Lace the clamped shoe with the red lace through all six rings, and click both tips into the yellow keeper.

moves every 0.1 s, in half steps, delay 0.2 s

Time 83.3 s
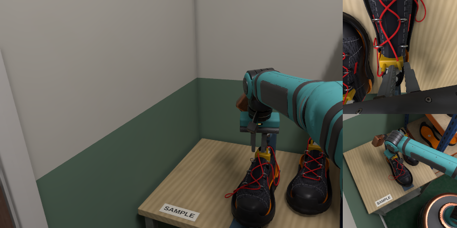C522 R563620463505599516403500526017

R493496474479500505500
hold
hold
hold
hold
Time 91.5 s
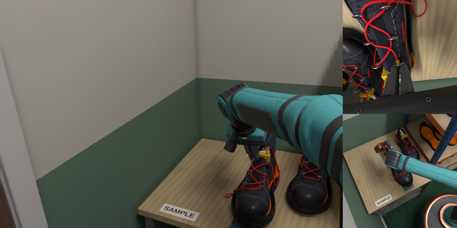C522 R559623458532590531415513551005

R508480510497498515500
R513478513484500528500
R520480521471506536500
R527488525465508537500
R523498520470508530500
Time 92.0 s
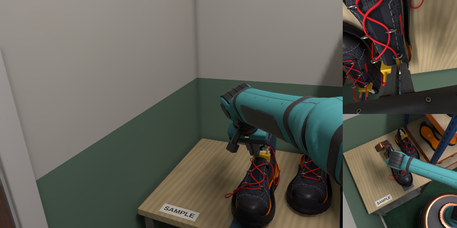C522 R560620460528589537413507550005

R513506509481506518500
hold
R501500496
hold
R500498500500500500510
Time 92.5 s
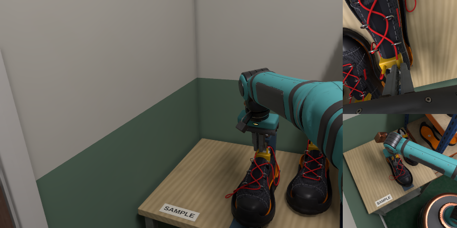C522 R564620464511598518415500553005

R499498497500500500508
R499498497
hold
R499496497504500498500
R499496497519500489500
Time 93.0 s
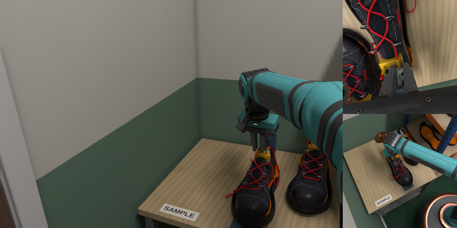C522 R564621464511598518415500553013

R499494494538500475500
R499490490556500463500
R498486489567500458500
R497486491567500458500
R494486491561498464500
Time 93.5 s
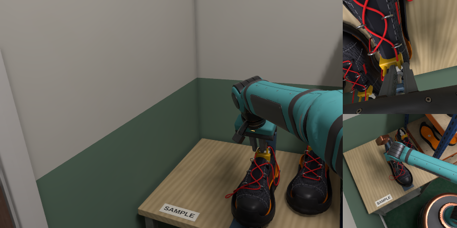C522 R564620464525589539416501554013

R492490494541498475500
hold
hold
hold
hold
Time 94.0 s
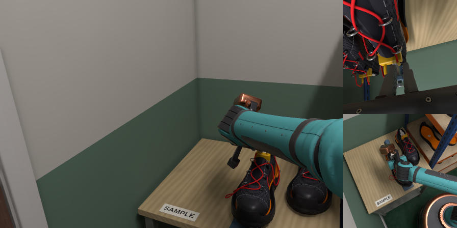C522 R563618463541564565415500553013

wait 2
R501502496500502500500
R502504494502504501500
hold
R501502496
hold
R501498498500500500487
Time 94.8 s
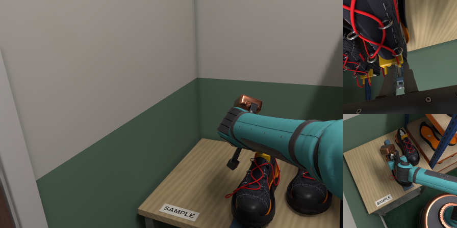C522 R563619462542564564416500555013

hold
hold
hold
hold
hold
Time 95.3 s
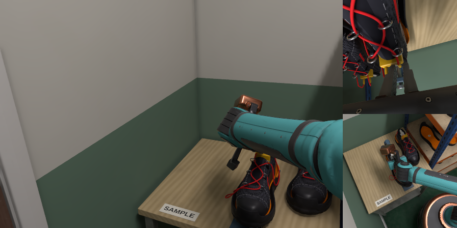C522 R563619462542564564416500555013

R499494497
R498474496
R494450494498498496500
R487424494492488490500
R480404494484476477500
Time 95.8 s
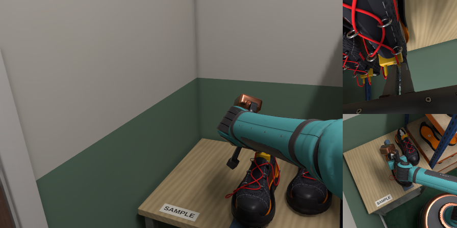C522 R563617462542564564416500555005

R469384496472456462500
R459366496461440447500
R455354496455430438500
R452350496453424434500
R455346496453422434500
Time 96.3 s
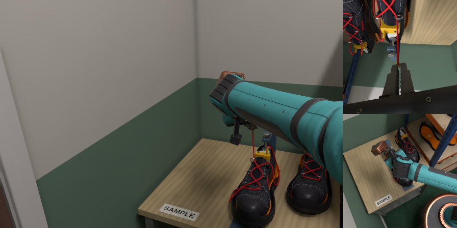C522 R557595462541566563409529528005

R457346495453422434500
R458348494454422435500
R460356495456426439500
R467378495464438449500
R473412497472450459500
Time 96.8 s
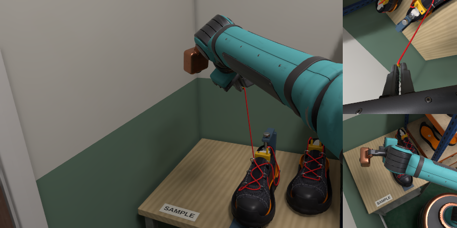C522 R547563461537569562435567464005

R479472498476456464500
R478530500475454462500
R472584503469440453500
R467616502462428445500
R474634499456418439500
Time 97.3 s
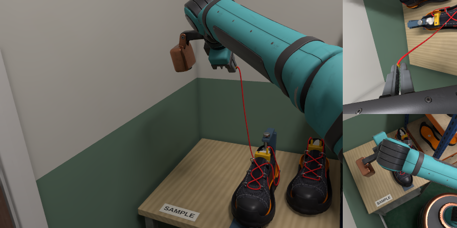C522 R542554462536571561478570431005

R491638496456414437500
R518636491458414438500
R544630484459414439500
R569622476461418443500
R581612473464426447500
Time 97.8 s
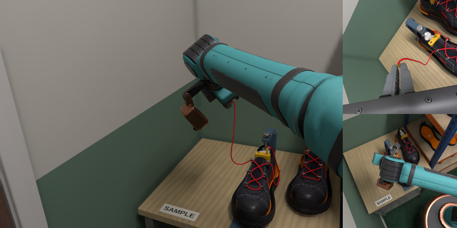C522 R539583462532574559551539423005

R577600475472442459500
R564586480481462471500
R547572484490480483500
R535558487
R521538490
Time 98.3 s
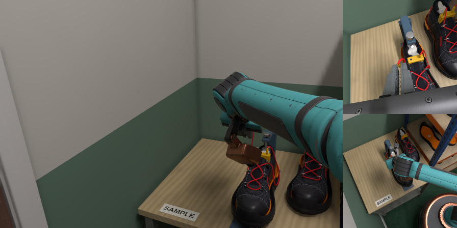C522 R554605458530576557587502451005

hold
hold
hold
R512504508
R520514516
R527520521500498500500
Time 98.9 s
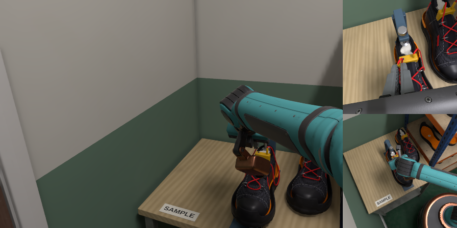C522 R558612456530576557588500453005

R524522518
R515516510
R508514503500500500500
R503512499
R501514498
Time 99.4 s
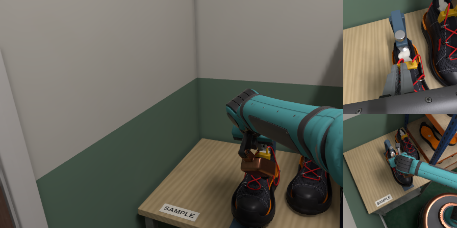C522 R562616460530577557589500454005

R501518498
R499520497
R501518496
hold
hold
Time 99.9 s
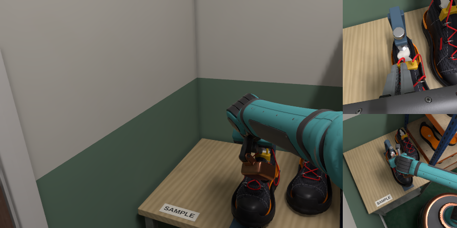C522 R562619461530576558589500454005

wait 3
R501502498
R501496498
hold
R501494498
hold
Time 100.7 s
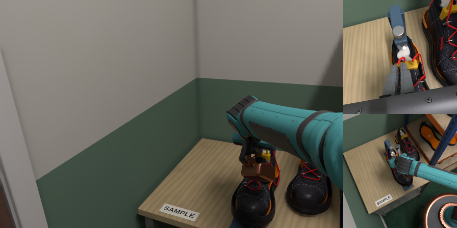C522 R562620461530576557589500454005

hold
R501494496500500500510
R501494496501500498508
hold
R499498497
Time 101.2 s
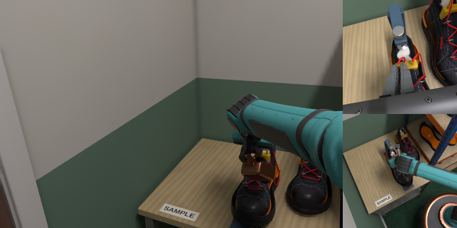C522 R562619461530577556589500454014

R497490493
R492474483
R487454469
R484436463
R482420462
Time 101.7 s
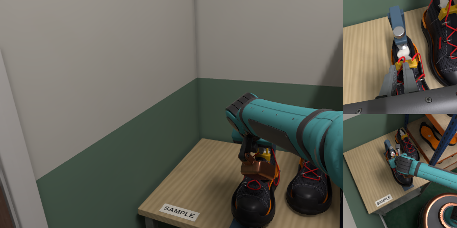C522 R562617459530577557589499454013

R483402464
R484386467502500501540
R487378472500500500540
R492388483500500500540
R495408489
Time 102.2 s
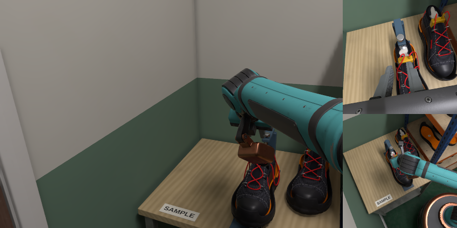C522 R558598452530577557589500454037

R499438494
R499466497
hold
hold
hold
